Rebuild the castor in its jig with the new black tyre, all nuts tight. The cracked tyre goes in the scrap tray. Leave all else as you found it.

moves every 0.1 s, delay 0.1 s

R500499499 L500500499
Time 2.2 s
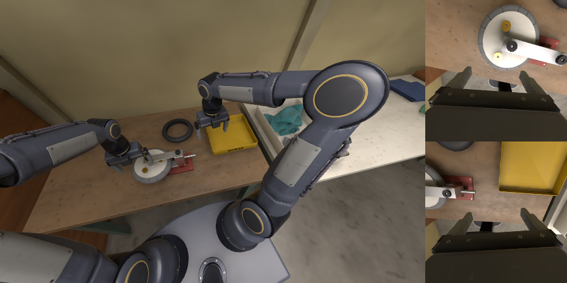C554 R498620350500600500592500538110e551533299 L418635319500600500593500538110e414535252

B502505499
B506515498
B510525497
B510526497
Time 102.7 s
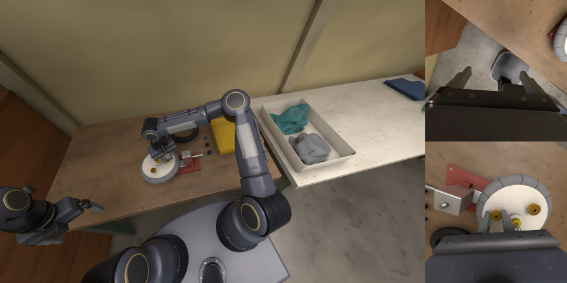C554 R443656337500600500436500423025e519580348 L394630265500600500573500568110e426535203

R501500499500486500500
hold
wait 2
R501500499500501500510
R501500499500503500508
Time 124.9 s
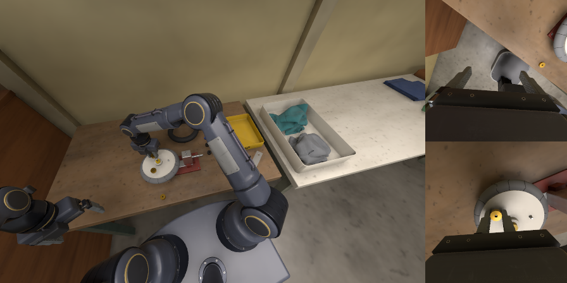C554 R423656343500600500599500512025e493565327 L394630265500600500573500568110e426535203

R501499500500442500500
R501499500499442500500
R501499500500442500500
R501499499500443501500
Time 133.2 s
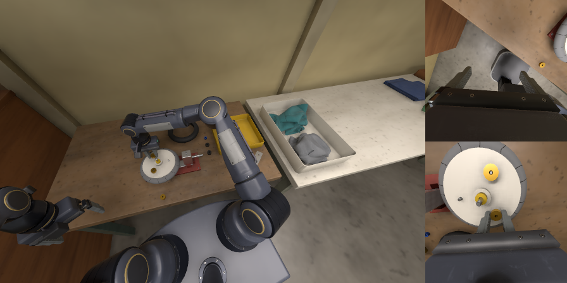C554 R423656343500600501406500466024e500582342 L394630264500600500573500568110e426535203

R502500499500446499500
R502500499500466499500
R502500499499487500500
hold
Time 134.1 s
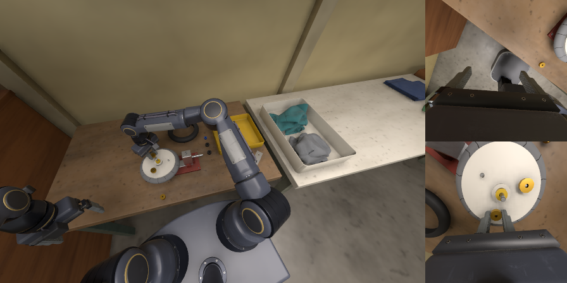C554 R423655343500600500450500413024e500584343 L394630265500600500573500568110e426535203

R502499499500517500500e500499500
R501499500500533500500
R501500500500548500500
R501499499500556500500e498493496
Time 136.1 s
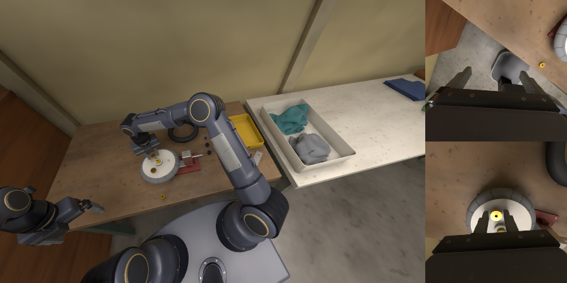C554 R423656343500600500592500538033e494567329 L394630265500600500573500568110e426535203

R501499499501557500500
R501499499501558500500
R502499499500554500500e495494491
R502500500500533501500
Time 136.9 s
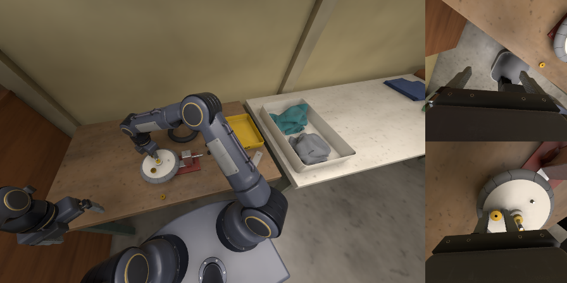C554 R423656343500600500586500448033e491563324 L394630265500600500573500568110e426535203

hold
R501499500500499500467
R501499500500497500500
R501499500500492500500
R501500500500484500500
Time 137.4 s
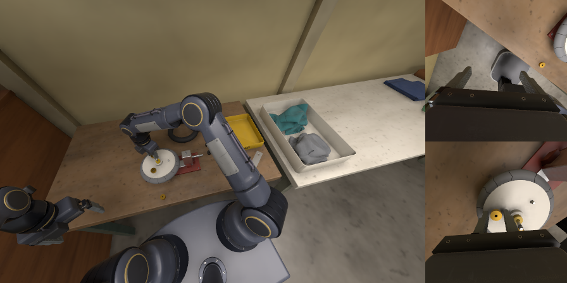C554 R423656343500600500588500453025e491564324 L394630265500600500573500568110e426535203

R501500500500467500500
R502499499500451501500
R501499499500444501500
R501499500500443500500e507510513
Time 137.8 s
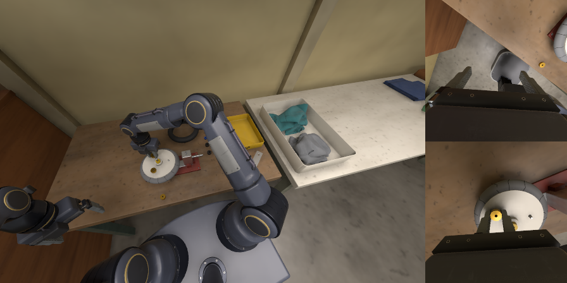C554 R423656343500600500600500503024e493565327 L394630265500600500573500568110e426535203

R501499499500443500500
R501499500500443500500
R501499500500443500500
R501499500500442500500
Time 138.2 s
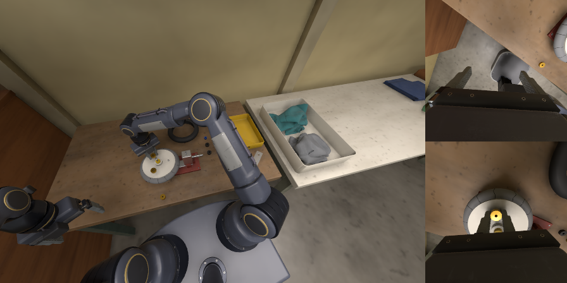C554 R423656343500600500557500582024e496570332 L394630265500600500573500568110e426535203

R501499500500443500500e506511511
R501499499500442500500
R501499499500443500500
R501499499500443500500
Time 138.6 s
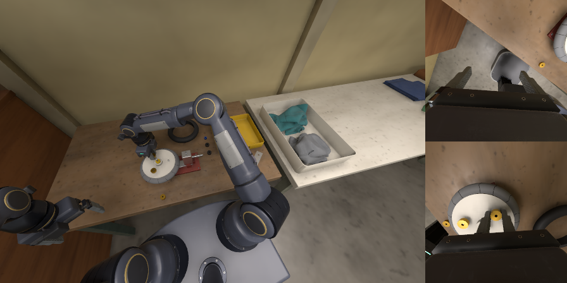C554 R423656343500600500487500599024e497573335 L394630265500600500573500568110e426535203

R501499499500442500500e504513509
R502499499499443500500
R502499499499443500500
R502499499500442500500
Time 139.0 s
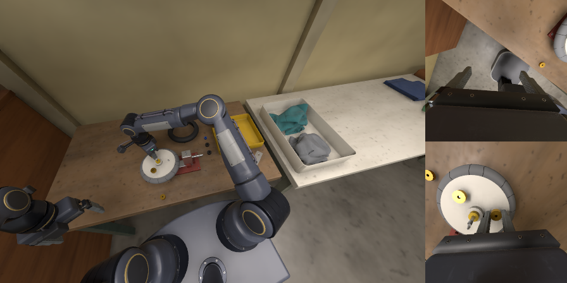C554 R423655343500600500418500557024e499577339 L394630264500600500573500568110e426535203

R502499499500442500500
R501499499500442500500e501512506
R501499499500442500500
R502499499500442500500
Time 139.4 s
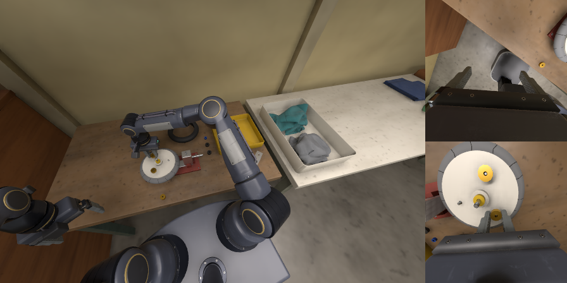C554 R423655343500600500406500467024e500582342 L394630264500600500573500568110e426535203

R501499499500442500500
R501499500500446499500e501510504
R502497500500466500500
R502494500
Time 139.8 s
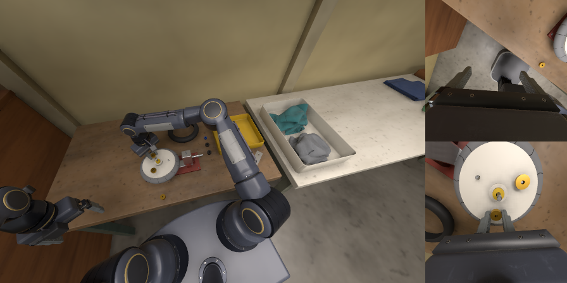C554 R423655343500600500448500415024e500584343 L394630265500600500573500568110e426535203

R501495499500498500500
hold
R501499499
hold
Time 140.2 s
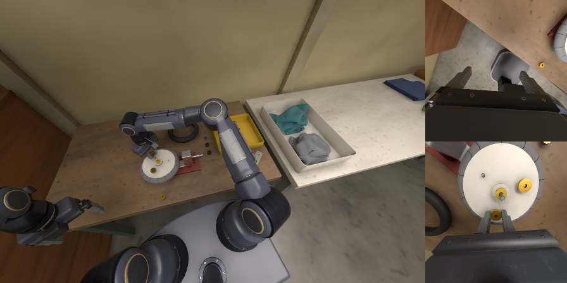C554 R423654343500600500452500412024e501584343 L394630265500600500573500568110e426535203

hold
R501495499
R502488499500501500500
R504477496500506500500
R507470491500514500500
R513472482500528500500
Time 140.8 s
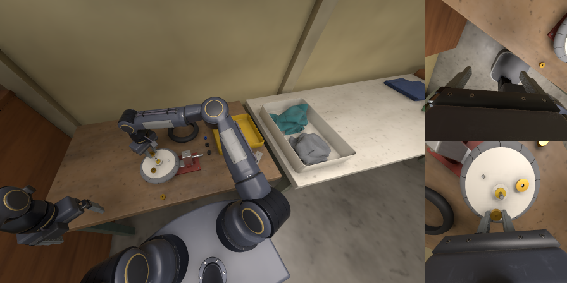C554 R424649343500600500449500414024e501582342 L394630264500600500573500568110e426535203

R519480474500542500500e516477496
R523492469500549500500
R525500467500553500500
R524505467500553500500
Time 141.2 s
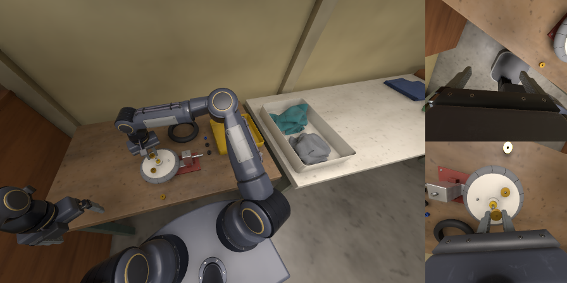C554 R431641331500600501408500461024e509569339 L394630265500600500573500568110e426535203

R524508466499555500500
R525512467499555500500e509480489
R525515467500554500500e506481487
R525519466500554500500e502481485
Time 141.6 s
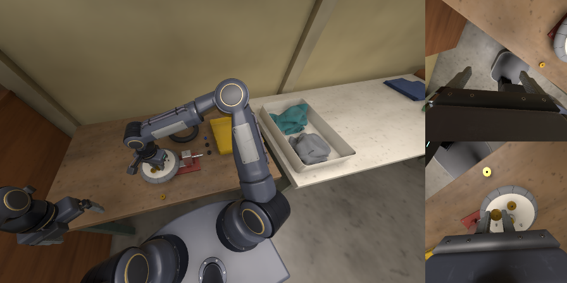C554 R440645319500600500404500528024e513562335 L394630265500600500573500568110e426535203

R523524467500553500500
R522535469499550500500
R520543474499544500500
R514543483500529500500
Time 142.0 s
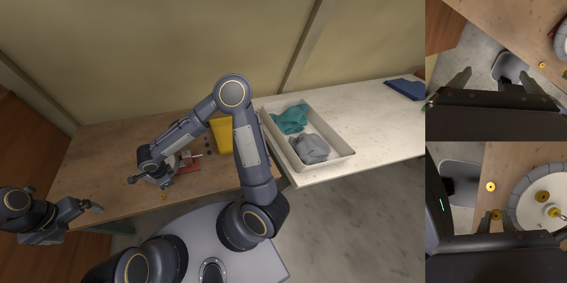C553 R451659304500600500457500590024e508555328 L394630265500600500573500568110e426535203

R507538491500515500500
R503528496500506500500
R502518498
R501508499
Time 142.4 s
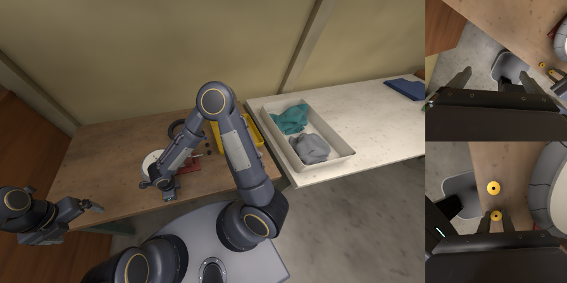C554 R453673301500600500477500597024e500559327 L394630265500600500573500568110e426535203

hold
hold
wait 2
R500500500500500500510
R500500500500500500509
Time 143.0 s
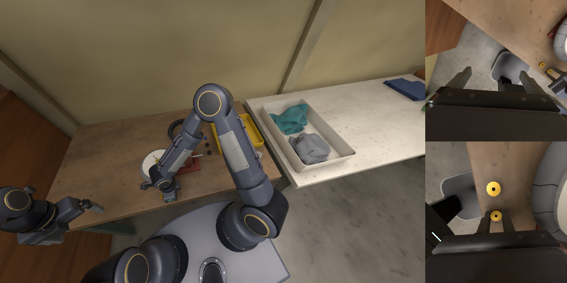C554 R453674301500600500477500597024e500559327 L394630265500600500573500568110e426535203

hold
R501500500500500501500
R501494499
R501484499e511494501
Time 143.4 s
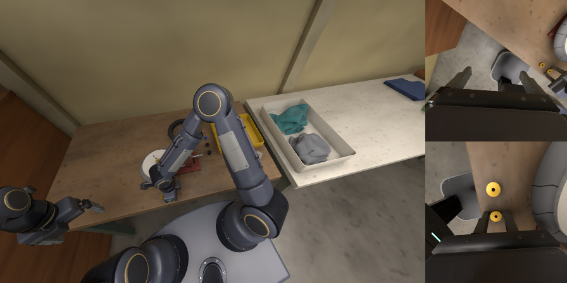C554 R453674301500600500477500597033e501558327 L394630265500600500573500568110e426535203

R498472502500505500500
R496462505500515500500
R491460509500529500500
R486465513500542500500
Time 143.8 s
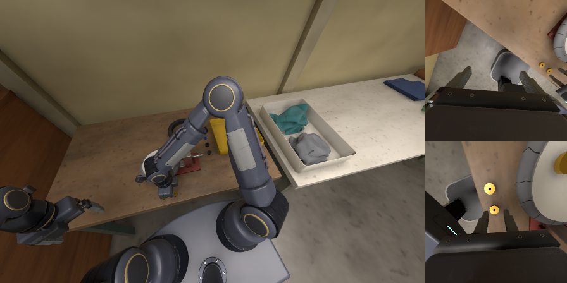C554 R451660303500600500499500600033e508552324 L394630265500600500573500568110e426535203

R482471516500550500500
R481477516500552500500e497492488
R481480517500554500500
R482484517500553500500
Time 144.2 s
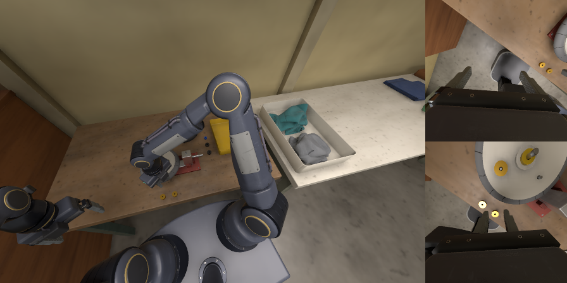C554 R443649310500600500568500574033e508547319 L394630265500600500573500568110e426535203

R481486517500553500500
R481487517500553500500
R482489516500552500500
R482492516501553500500e485502491
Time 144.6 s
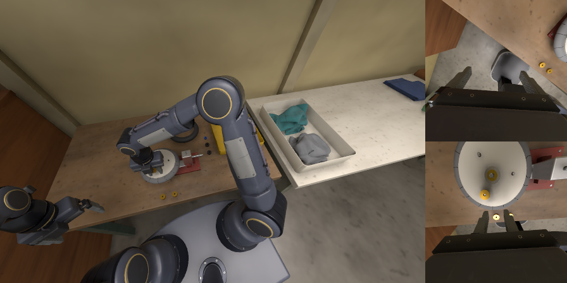C554 R434644317500600499600500505033e502546313 L394630265500600500573500568110e426535203

R483499515501549500500
R486508513500541500500
R491513509500528501500
R497514504501514501500
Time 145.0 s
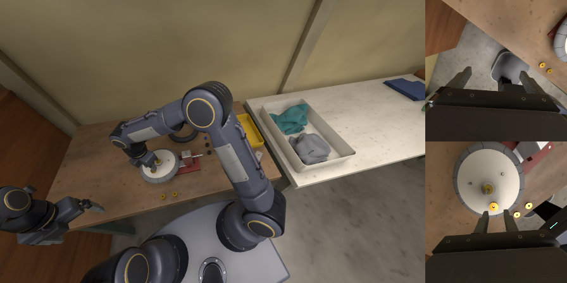C554 R428647323500600499586499448033e495549311 L394630265500600500573500568110e426535203

R501510500
hold
R502501500500500500500
hold
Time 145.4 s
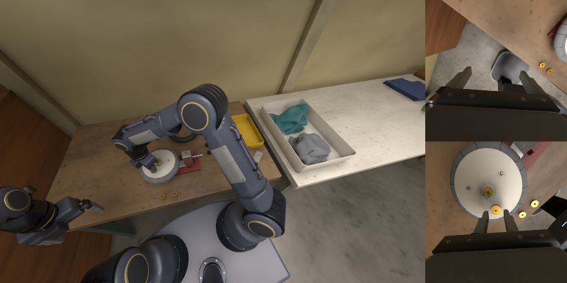C554 R428649323500600500584500446033e494550311 L394630265500600500573500568110e426535203

hold
R501499499
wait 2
R501504500500507500500
R501510500500515500500
R501513500500516500500
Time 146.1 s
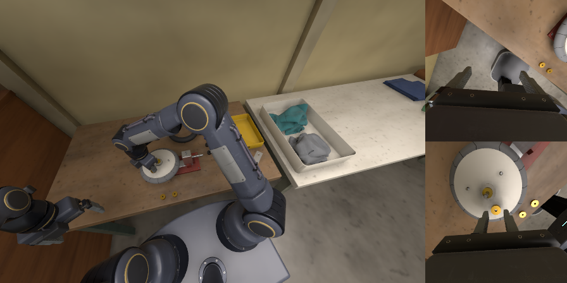C554 R428651323500600500580500440033e493551310 L394630265500600500573500568110e426535203

R501513500500513500500
R501510500500508501500
R501506499
R502503499
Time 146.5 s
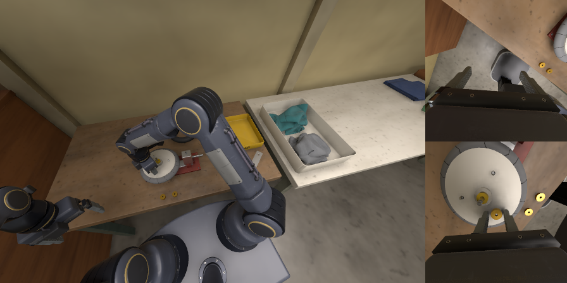C554 R428655323500600500570500428033e491552310 L394630265500600500573500568110e426535203

hold
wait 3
R501499500500500500467
hold
hold
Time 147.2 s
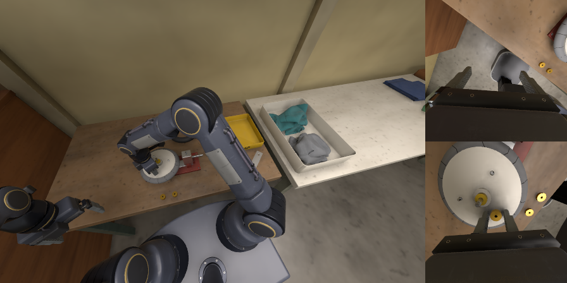C554 R428656323500600500569500428033e491552310 L394630265500600500573500568110e426535203

hold
hold
hold
R501499499500499500500
R501499499500498500500
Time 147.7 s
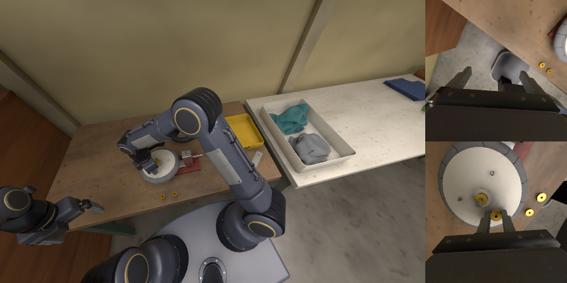C554 R428656323500600500570500428025e491552310 L394630265500600500573500568110e426535203

R501499499500495500500
R500499499500489500500
R500499499500475500500
R500499499500458501500
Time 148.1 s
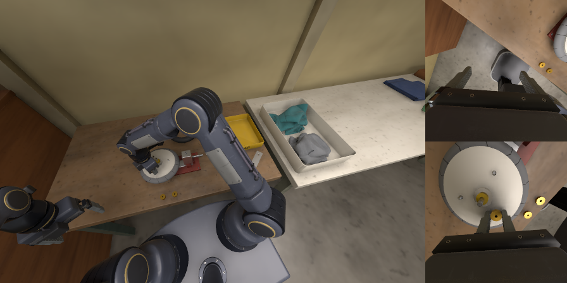C554 R428656323501600500581499442025e491553311 L394630265500600500573500568110e426535203

R500499499500446501500e509508520
R501499499499442501500
R501499500499442500500
R501499499500442500500
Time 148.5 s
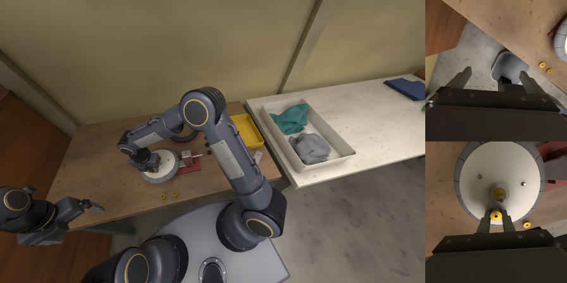C554 R428656323500600500598500518025e494556319 L394630265500600500573500568110e426535203

R501499499500443500500
R501499499500444500500
R501499499499444500500
R501499500500442500500e507513518
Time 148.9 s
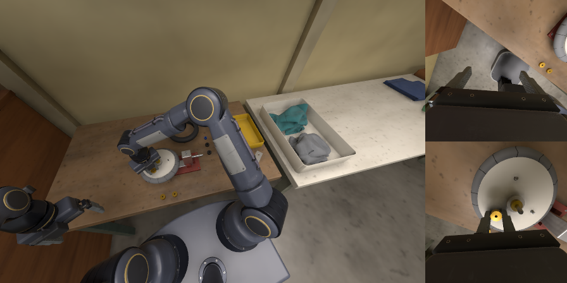C554 R428656323500600500552500585025e496560325 L394630265500600500573500568110e426535203

R501499499500442501500
R501499500500442500500
R501499500500444500500
R501499500500442500500
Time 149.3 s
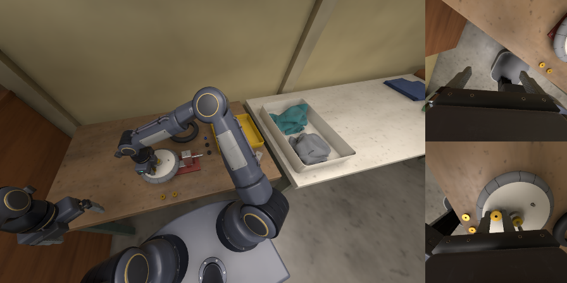C554 R428656323500600500482500598025e498564330 L394630265500600500573500568110e426535203

R501499500500442500500e505514513
R501499500500442500500
R501499500500442500500
R501499499500442501500
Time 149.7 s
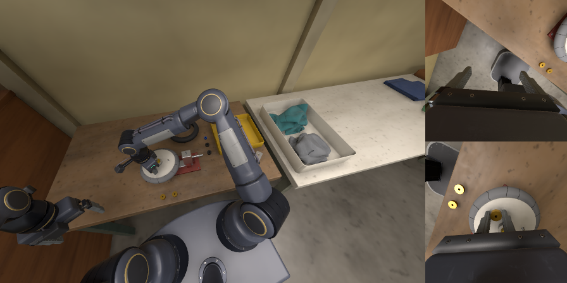C554 R428656323500600500410500543025e500571336 L394630265500600500573500568110e426535203

R501499499500443501500e503514510
R501499499500442500500
R501499500500442500500
R501499500500443500500
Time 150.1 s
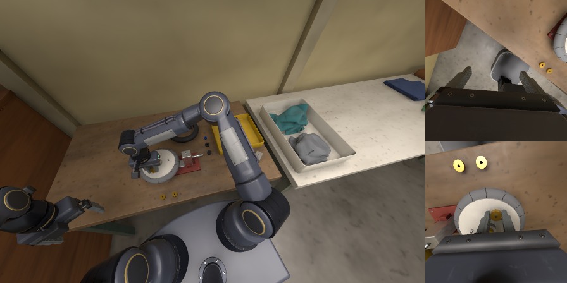C554 R428656323500600500407500462025e501576339 L394630265500600500573500568110e426535203

R501499500500442500500e502514508
R501499500500442500500
R501499500500455500500
R501499500500477500500
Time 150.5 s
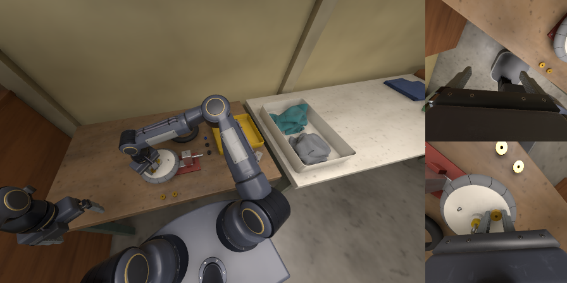C554 R428656323500600500460500408025e502581342 L394630265500600500573500568110e426535203

hold
hold
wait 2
R501499499500501500510
R501499499500503500508
